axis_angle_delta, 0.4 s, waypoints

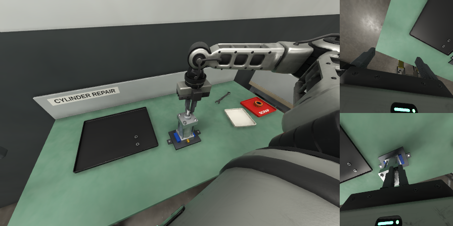R 353 -302 155, 0 0 -100, -38 -93 0, 12. L 395 257 253, 0 0 -100, 0 -100 0, 110. Base. Head -33 45. Camera 108 -44 477, 59 -39 -71, -54 -84 0

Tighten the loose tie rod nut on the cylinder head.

right position: -0.4 -0.3 0.0; rotation: 0.00 0.00 -1.00 52.3; gripper: 0.0
left position: 0.0 0.0 0.0
base: 0.0 0.0 0.0
head: 0.1 0.0
